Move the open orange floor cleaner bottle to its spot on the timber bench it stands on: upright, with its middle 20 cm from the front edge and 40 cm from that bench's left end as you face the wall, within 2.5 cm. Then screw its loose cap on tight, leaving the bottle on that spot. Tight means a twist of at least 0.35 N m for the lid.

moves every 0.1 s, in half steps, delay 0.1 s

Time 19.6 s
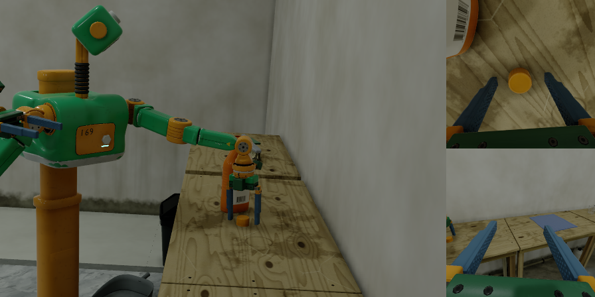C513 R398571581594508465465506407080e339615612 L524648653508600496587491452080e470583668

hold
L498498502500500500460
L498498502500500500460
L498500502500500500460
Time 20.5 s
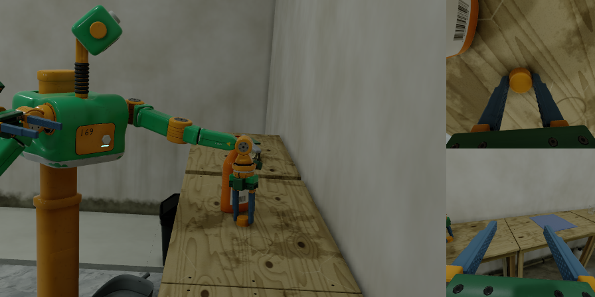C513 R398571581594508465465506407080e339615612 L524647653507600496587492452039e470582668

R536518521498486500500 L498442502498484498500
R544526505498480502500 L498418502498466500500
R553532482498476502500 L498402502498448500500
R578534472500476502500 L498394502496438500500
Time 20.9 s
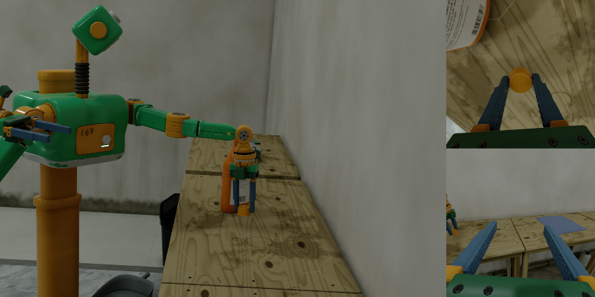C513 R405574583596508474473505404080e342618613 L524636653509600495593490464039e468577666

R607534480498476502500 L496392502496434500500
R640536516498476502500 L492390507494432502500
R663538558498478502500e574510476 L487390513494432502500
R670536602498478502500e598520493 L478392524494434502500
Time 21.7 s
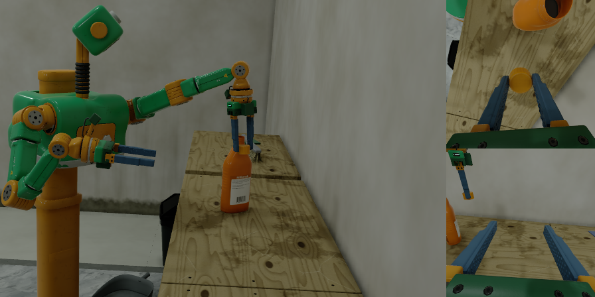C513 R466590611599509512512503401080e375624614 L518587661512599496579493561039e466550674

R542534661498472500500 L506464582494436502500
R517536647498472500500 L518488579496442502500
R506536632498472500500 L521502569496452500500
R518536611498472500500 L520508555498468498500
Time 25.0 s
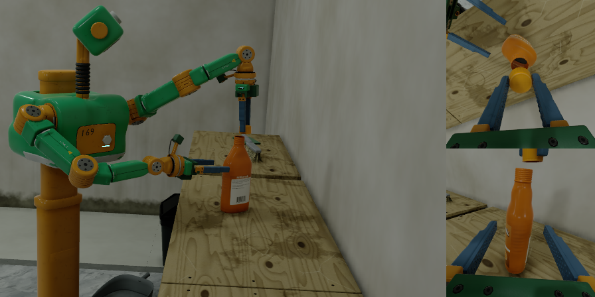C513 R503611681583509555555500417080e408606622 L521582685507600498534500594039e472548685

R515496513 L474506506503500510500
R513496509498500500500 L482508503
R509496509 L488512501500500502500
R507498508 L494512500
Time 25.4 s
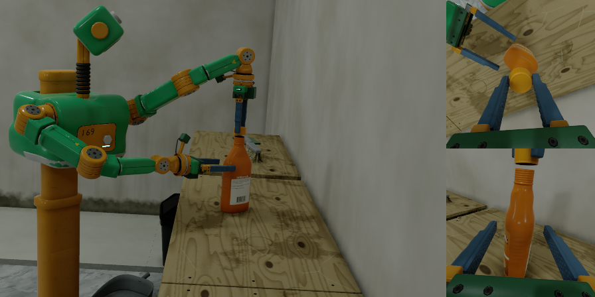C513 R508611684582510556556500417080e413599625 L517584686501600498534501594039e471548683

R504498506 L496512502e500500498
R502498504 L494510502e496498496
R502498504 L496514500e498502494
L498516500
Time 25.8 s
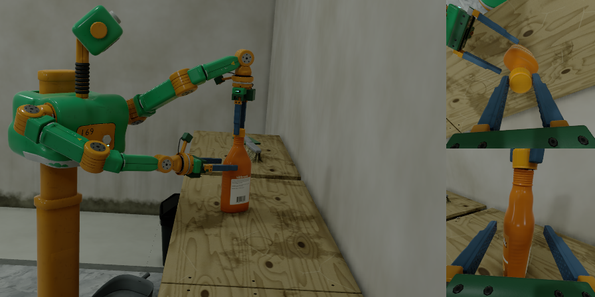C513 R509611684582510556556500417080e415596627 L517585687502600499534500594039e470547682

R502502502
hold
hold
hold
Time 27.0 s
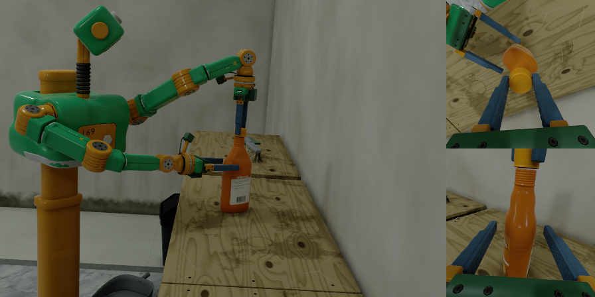C513 R510611685582510556556500417080e415596628 L518585687501600498534501594038e471547684

L496500500
hold
hold
hold
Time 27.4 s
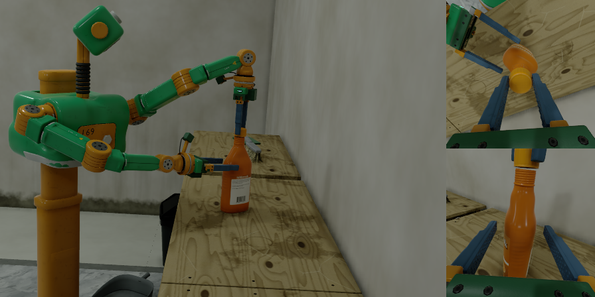C513 R510611685582510556556500417080e415596628 L518585687501600498534501594038e471547684

R492498501
R490498501
hold
hold
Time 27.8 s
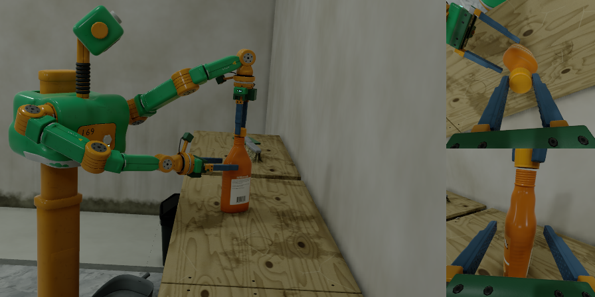C513 R509611685582510556556500417080e415597628 L518585687501600498534501594038e471547684

hold
L494502500
L494504498
L494506498
L496508500
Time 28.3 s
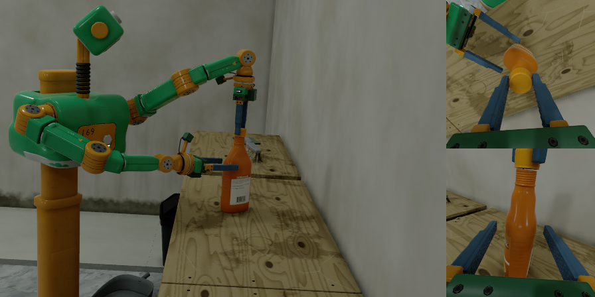C513 R509611685582510556556500417080e415597628 L518585687501600498534501594038e471547683

L496508500
L496508500
L494506500
hold
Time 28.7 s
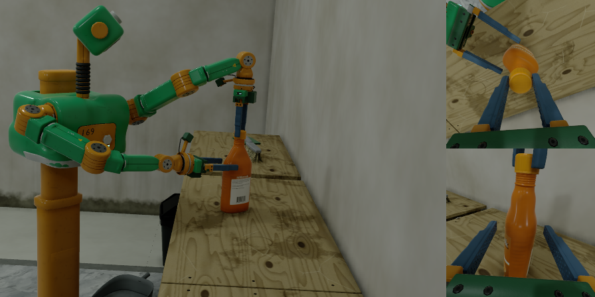C513 R509611685582510556556500417080e415597628 L518587687501600498534501594038e470548682

hold
hold
R494500500500500500494 L496500500500500500504
hold
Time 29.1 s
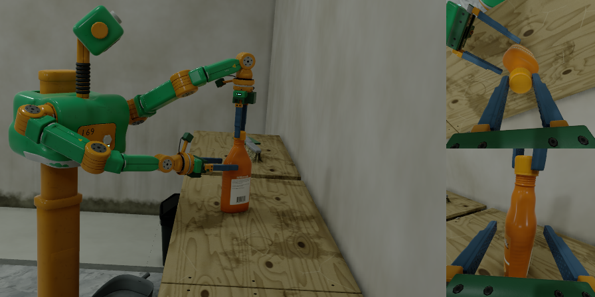C513 R509611685582510556556500417080e415597628 L518588687501600498534501594038e470548681

R494498500500500500494
hold
R494498500500500500494
hold
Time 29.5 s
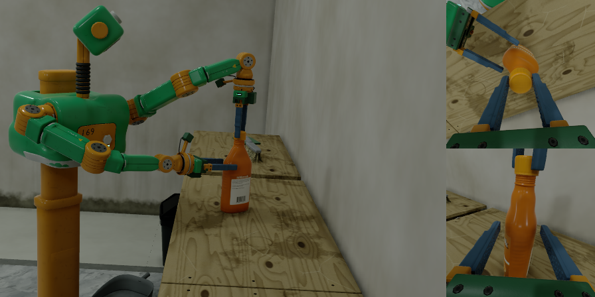C513 R509611685582510556556500417068e415597627 L518588687501600498534501594039e470548681

R494498500500500500494
hold
R494498500500500498494
hold
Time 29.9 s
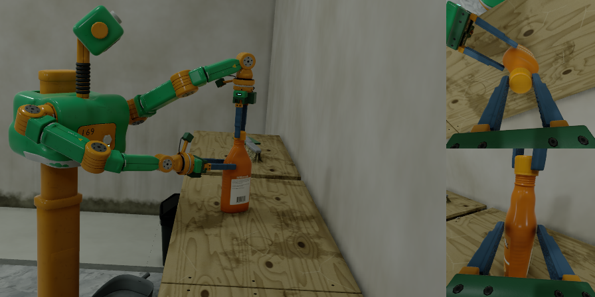C513 R509611685582510556556500417050e415597627 L518588687501600498534501594039e470548681

R494500502500500500494
hold
R494498502500500500494
hold
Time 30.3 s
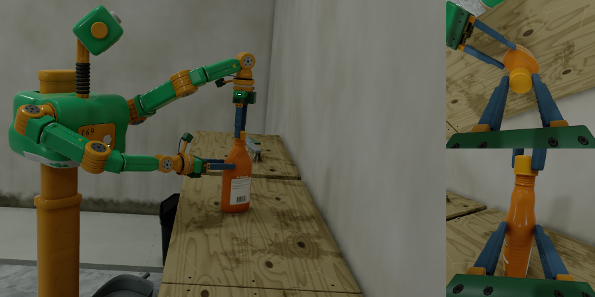C513 R509611685582510556556500417046e415597627 L518588687501600499534501594039e470548681

R496498502500500500494 L494504498
L494510500
L494514498
L494516498
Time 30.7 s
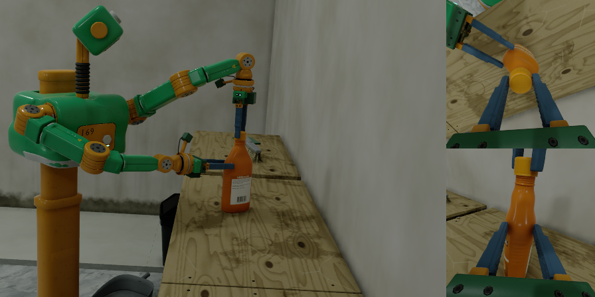C513 R509611685582510556556500417041e415597627 L518588687502600499534500594039e470548681

L494514498500514502500
R498498504500500500494 L492508499498540502500e498496500
L492508497498570502500e496492502
R500498504502502500504 L494512496498594502500
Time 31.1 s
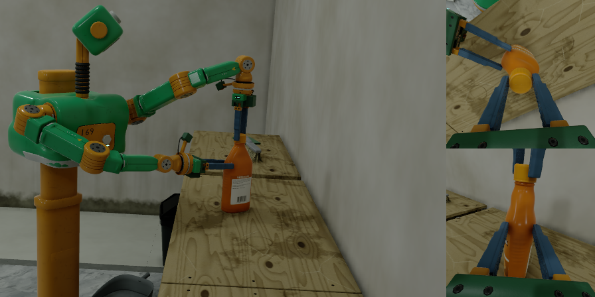C513 R508611685582510556557500418041e415597627 L518590687502600499546499589039e470549680

L494514496496606504500
R502498506500500498500 L496514498496612504500
L496516496498612504500
L494516494498612504500
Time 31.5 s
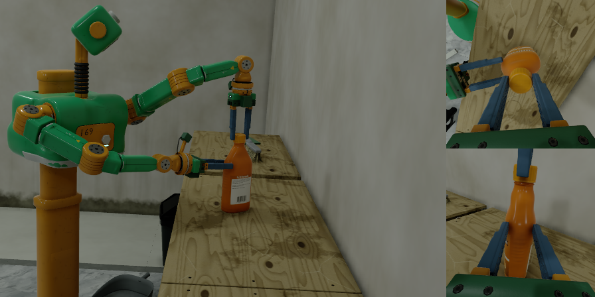C513 R508611685582510556556500417040e414598627 L518590687503600499594497535039e469547680

L494516494498612506500
L496516496498610506500
L496516498498610506500
L494516498498612506500
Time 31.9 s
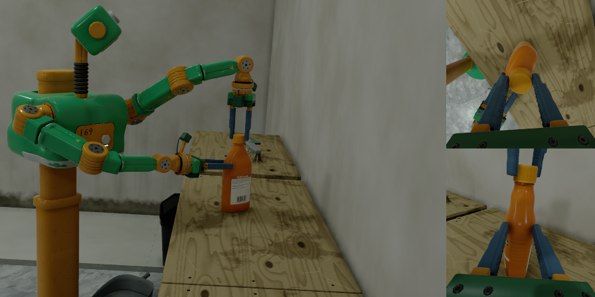C513 R508611684582510556556500417040e414597627 L518590687503600500584497446039e468546681

L494516498498612506500e496492506
L494516498498612504500
L494516498498612504500
L494516498498610506500
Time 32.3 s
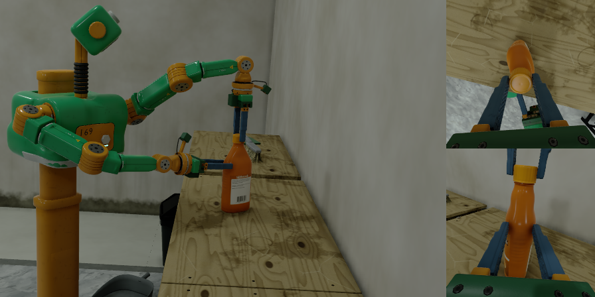C513 R508611685582510556556499417040e414597627 L518590687503600499528499404039e468544683

L496518498498612506500
L496518498496612506500
L494518498496610506500
L494518498496610506500
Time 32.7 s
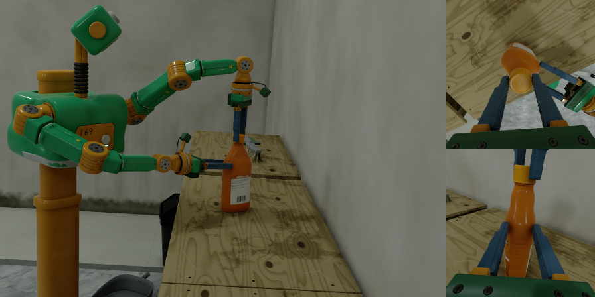C513 R508611685582510556556499417040e414597627 L518590687503600500449502414039e467543684

L494518496496610506500
L494518498496612506500
L492518499496612506500
L492518499497612508500
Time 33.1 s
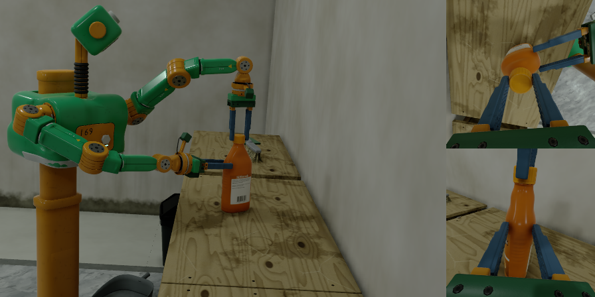C513 R508611685582510556556499417040e414597627 L518590687504600500403504478039e466541685

R504500504502500500504 L492518499497600508500
L492518501499578508500
R508500505500502500504 L492516501501554508500
hold
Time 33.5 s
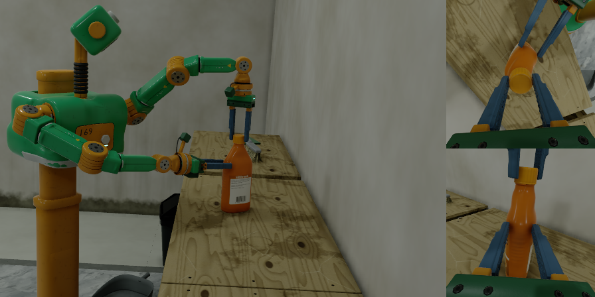C513 R507611685582510557557500418038e414597626 L518590686504600499411505545039e466539688

L492516501499512508504
hold
hold
hold
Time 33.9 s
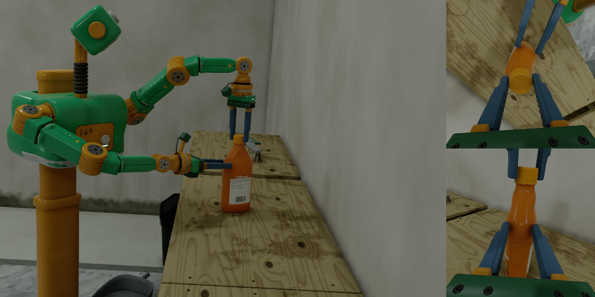C513 R507611685582510556556500417038e414598627 L518591686504600499416504554039e466540688

hold
L492514503500536506500
L492514503500564506500
L490514503499550508500
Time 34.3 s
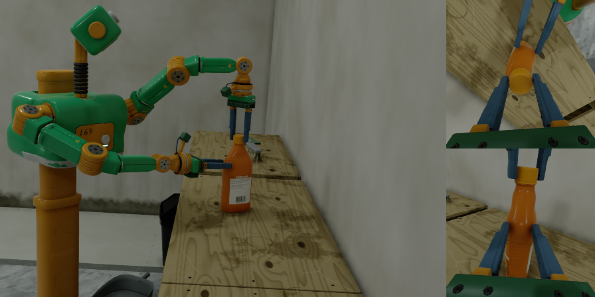C513 R507611685582510556556500417038e414598627 L518591686504600499421504561039e466539688

R508500501500502498504 L490512503
hold
hold
hold
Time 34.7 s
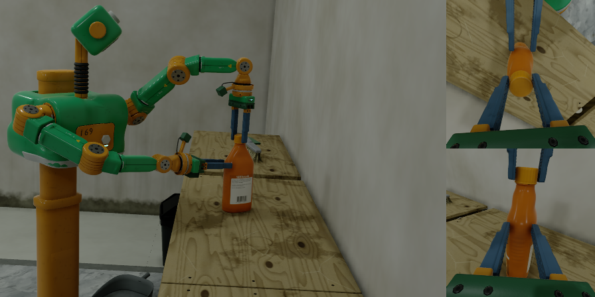C513 R508611685582509556556500417036e414598627 L518591686503600498435504576039e466539689

R506500502500500500504
R506500504500502500504
R506500504500502500504
R506500506500502500504
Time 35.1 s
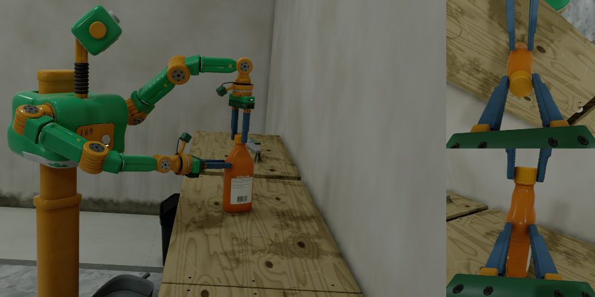C513 R508611685582510556557500418028e414597627 L518591686503600498436504577039e466539689

R506500506500502500504
R506500506500500500504
R507500508500500498504 L492512501500516506500
R507500508500500498504 L492512501500548504500
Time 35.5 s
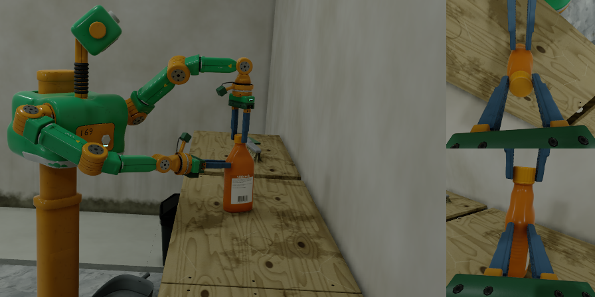C513 R508611684582510556556500417021e414597627 L518591687503600498436503577039e466539689

R508500505500502500504 L492512501500558506500
R508500505498502500504 L492512501500536506500
R504500506500502500504
R503500508500500500504
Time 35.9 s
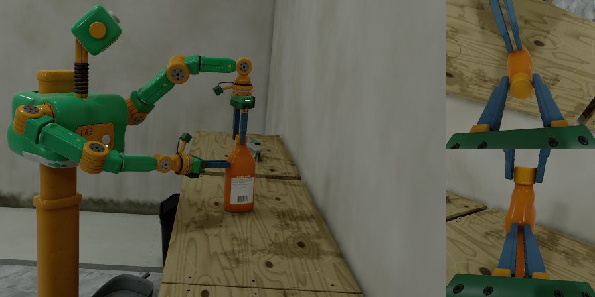C513 R508611685582510556556500417005e414597627 L518591687503600499461502592039e466538690

R502500506500500500504 L494510500
R504500504500502500504 L494510500500502504504
R506500502500502498490
hold
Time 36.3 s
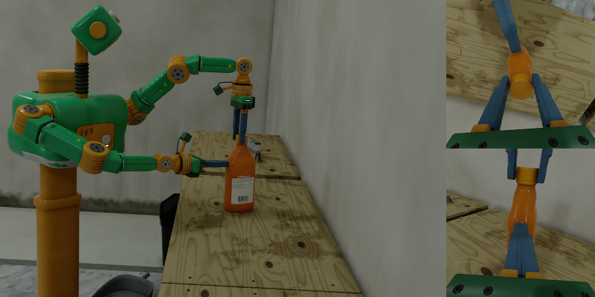C513 R508611685582510556557500418000e414597627 L518591687503600499461502592038e466538690

hold
R500500500500500500500 L500500500500500500500
hold
hold
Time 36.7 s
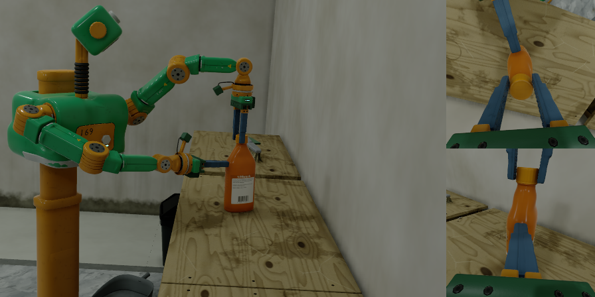C513 R508611685582510557557500418000e414597626 L518591687503600499461502592038e466538690

hold
hold
R496498500500500500540 L494500500500500500530
R496498500500500500540
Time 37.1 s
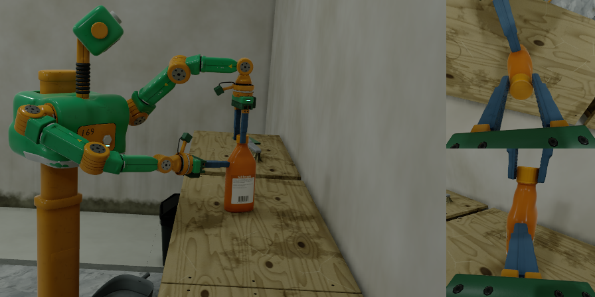C513 R508611685582510557557500418000e414597626 L518591687503600499461502592038e466538690

R496498500500502500540
R496500500500502498540
R494500500500500498540
R494498500
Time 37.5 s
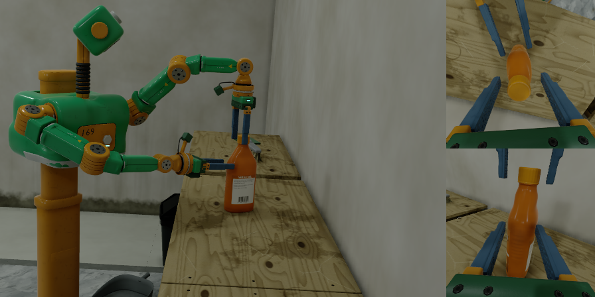C513 R508611685582510556557500418061e414598627 L518591687503600499461502592068e466538690

hold
L500500502500480500500
L502498504500452500500
L504496504500426500500
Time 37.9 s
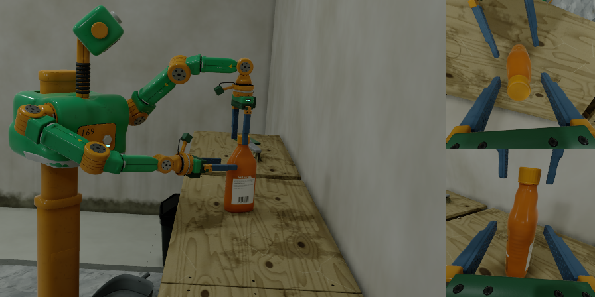C513 R508611685582509557557499418080e414597627 L519591687503600499456502590068e466539690

L506496504500406500500
L504496504500396500500
L500498502500396500500
R494498502 L496500500500396500500
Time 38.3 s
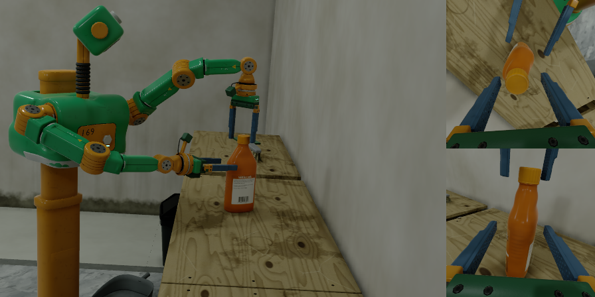C513 R508611685582510557557499418080e414597627 L520590688502600499407502536068e469542689

L496500500500396498500
L496500500500404500500
L496498500500418500500
L496500500500446500500
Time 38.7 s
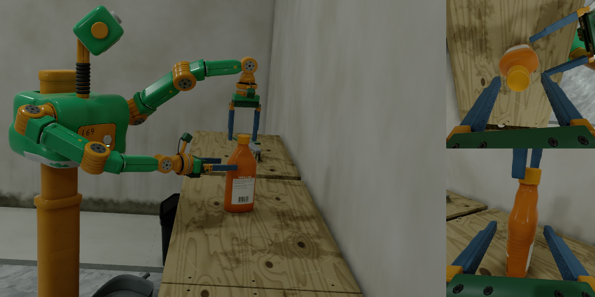C513 R508611685582509557557499418080e414597627 L520591688502600498404501472068e470543688

L496500500500478500500
hold
hold
L498500496500500500460
